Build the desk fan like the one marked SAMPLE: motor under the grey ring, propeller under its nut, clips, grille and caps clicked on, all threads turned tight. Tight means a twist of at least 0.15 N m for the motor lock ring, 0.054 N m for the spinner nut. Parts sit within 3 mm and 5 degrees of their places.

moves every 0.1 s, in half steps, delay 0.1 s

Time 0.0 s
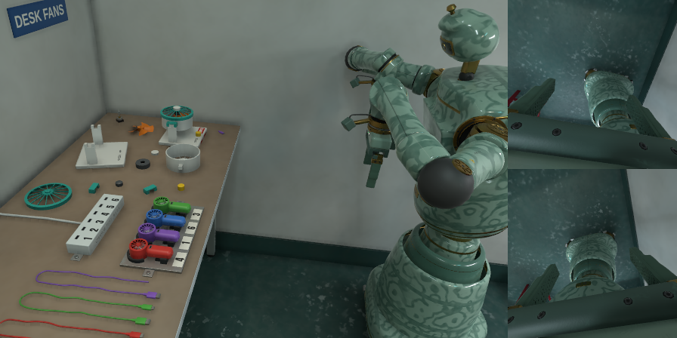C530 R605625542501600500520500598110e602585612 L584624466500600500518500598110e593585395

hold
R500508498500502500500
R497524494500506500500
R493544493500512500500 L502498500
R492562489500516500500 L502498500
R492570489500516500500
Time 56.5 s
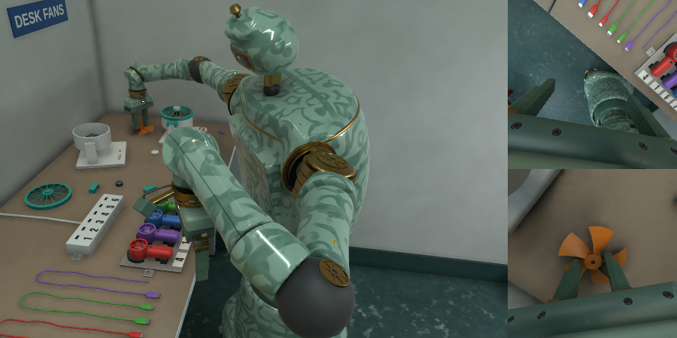C530 R394669611500600500443500418036e459597584 L480624382499600500464500593110e525585327

hold
hold
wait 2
R500476500
R499450496500498500500
R495424483500494500500
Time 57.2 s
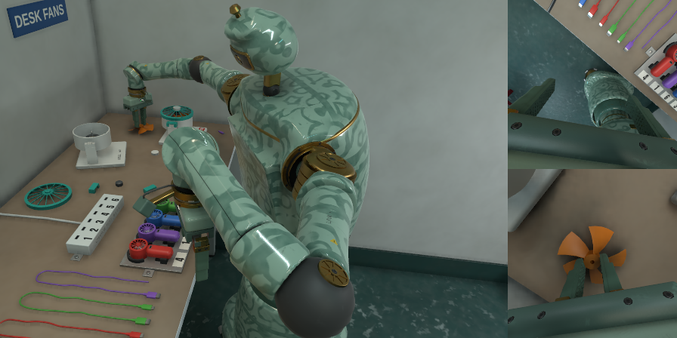C530 R394665611500600500443500418024e460597585 L480624382500600500464500593110e524585327

R486408466500490500500
R476408441500484500500
R468416422502478500500
R462430409502474498500
R458442400500470498500
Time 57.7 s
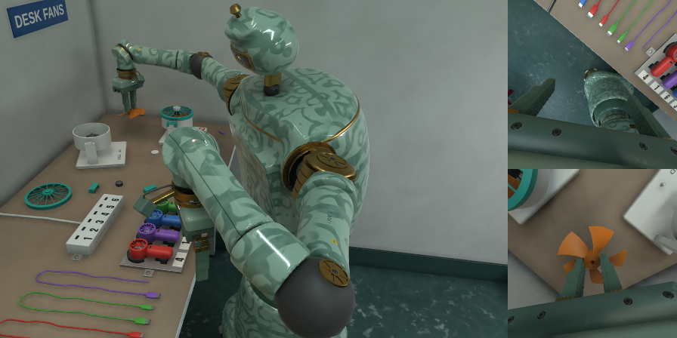C530 R388644596500600501455501411024e460594585 L480624382499600500464500593110e524585327

R457456394498470500500
R457464390500468500500
R457474392500468500500e449492462
R457486392500468500500
R458498396498470500500
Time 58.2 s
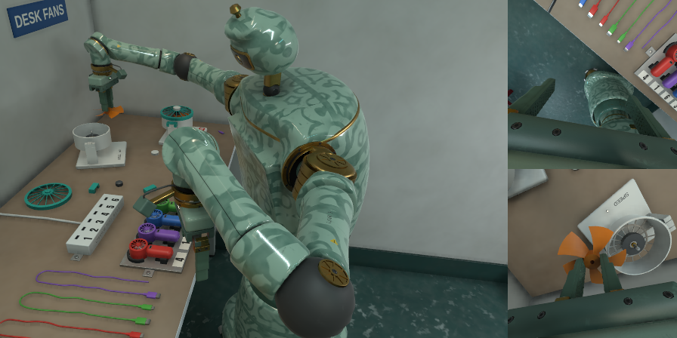C530 R375634565500600501485501401024e445593574 L480624382499600500464500593110e524584327

R464512411498474500500
R475524439500482500500
R488528466500490500500
R496518487
R499506496
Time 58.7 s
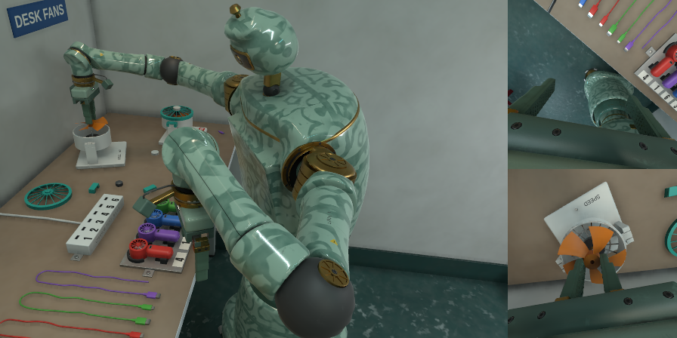C530 R369639551501600501500501400024e438594567 L480624382499600500464500593110e524585327

hold
hold
R498506502498494502500
R495514505498488502500
R496518503
R500518500
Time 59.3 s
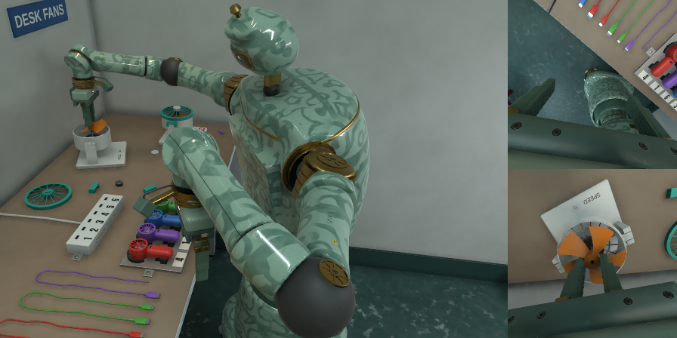C530 R369641551500600500504500400024e438595567 L480624382499600500464500593110e525585327

R502518500
R502518500
R500518500
R500518500
R502518500
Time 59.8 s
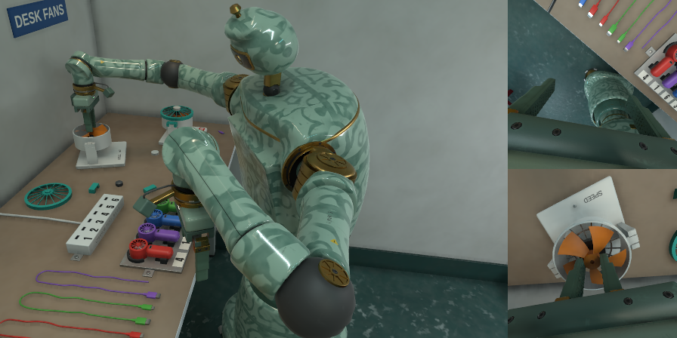C530 R368646551500600500505500400024e438598567 L480624382499600500464500593110e525585327

R502516500
R500510500
hold
R500504500500498500490
hold
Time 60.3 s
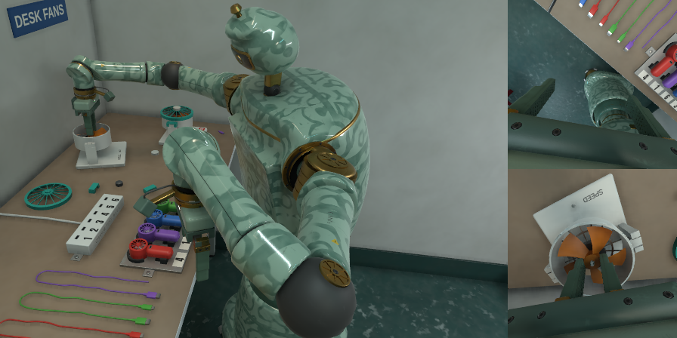C530 R369649551499600500505500400024e438599567 L480624382499600500464500593110e525585327

hold
hold
hold
R500500500
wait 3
R500500500500500500513
hold
hold
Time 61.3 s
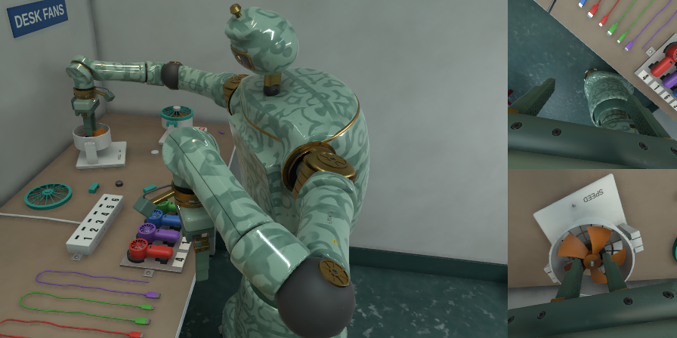C530 R368649551499600500506500400037e438599567 L480624382499600500464500593110e525585327

hold
R502492500
R502472502
R510454490500496500500
R530448462500486500500
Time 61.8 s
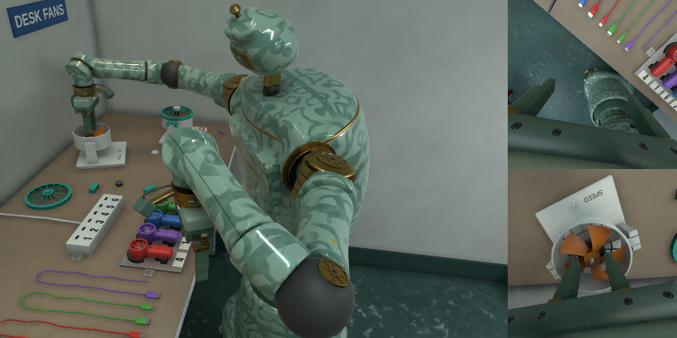C530 R369645551499600500506500400037e438598568 L480624382499600500464500593110e525585327

R552460434500474500500
R567484416500464500500
R575506404500460498500
R576522400500460498500
R573534404500460498500
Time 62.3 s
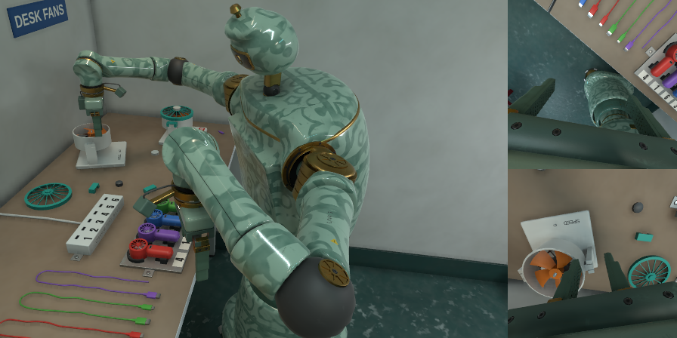C530 R384640531499600500534501406037e442596571 L480624382499600500464500593110e524585327

R573548404498460498500
R566558414498464498500
R557568427498470498500
R543570444498478498500
R525560467500488498500
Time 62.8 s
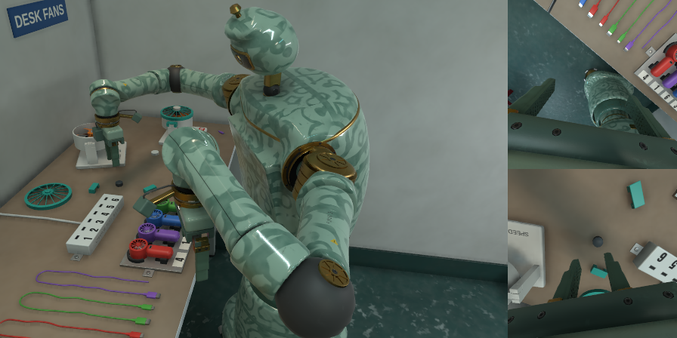C530 R401657507500600500563500422037e439603568 L480624382499600500464500593110e524585327

R512542486
R505520495498498500500
R502504500
hold
hold
